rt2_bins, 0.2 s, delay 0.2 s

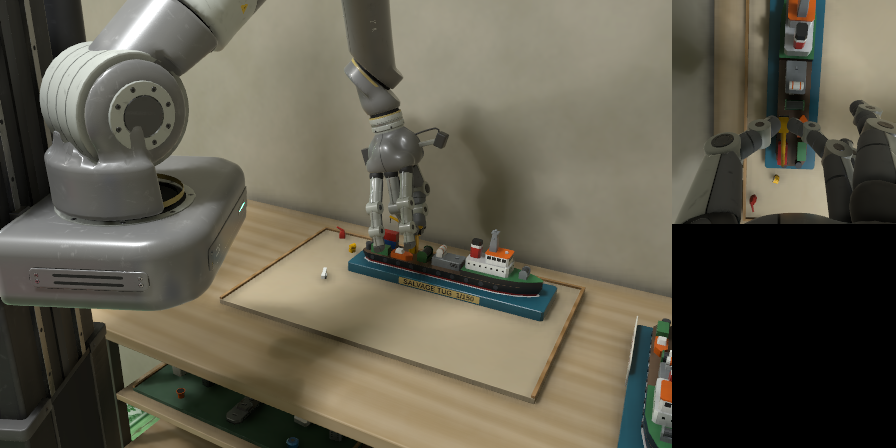R 406 463 106, 31 -15 -94, -44 -90 0, 7, tips 0 -17 175, 30 95 177, 0 14 178, -30 94 176. Base. Camera 332 -660 567, -6 92 -39, 100 7 1

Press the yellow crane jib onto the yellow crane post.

0 128 128 134 128 128 128 255 128 115 133 128 128 128 128 147 137 128 128 128 128 128 128
